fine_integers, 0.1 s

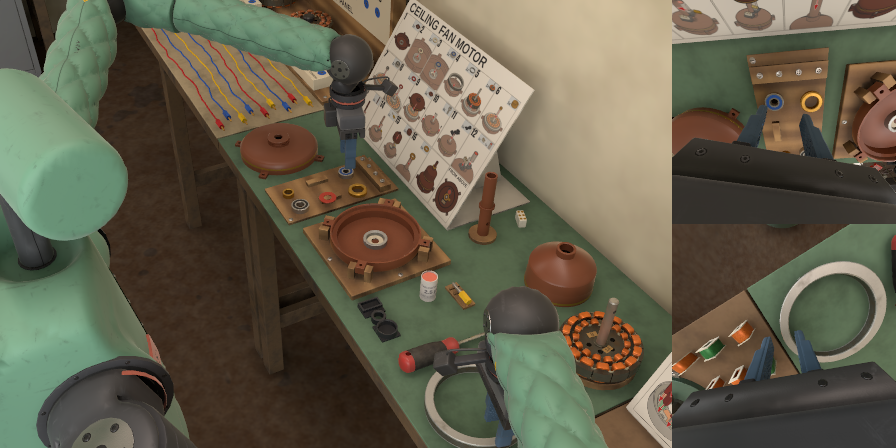R 548 -293 57, 0 0 -100, 27 96 0, 31. L 662 355 68, 0 0 -100, -32 -95 0, 46. Camera 59 -757 963, 35 68 -65, 89 -46 -1
54787,-29288,5663,4344,31096,26,3088,66175,35473,6842,30957,-5168,-36,4636

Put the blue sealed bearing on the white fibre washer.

54785,-29296,5661,4338,31100,25,3088,66517,36859,5874,31138,-4501,-7,4636
